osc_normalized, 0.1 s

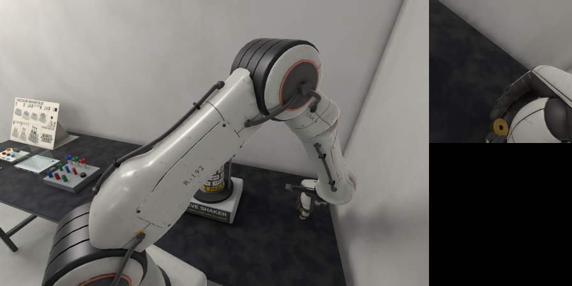R 628 -295 45, -1 1 -100, 99 15 0, 21, tips 23 46 176, 33 86 177, 8 91 178, -14 58 85, -30 58 77. Base. Camera -13 -227 671, 77 39 -50, 45 -89 0

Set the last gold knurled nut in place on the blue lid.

[-0.015, 0.061, 0.123, 0.000, -0.002, -0.027, 0.91, -0.001, 0.009, -0.003, 0.000, 0.000, 0.000, 0.000, 0.000, 0.000, -0.003, 0.002, -0.007, -0.002, 0.005, -0.006, 0.000, 0.000, 0.000]
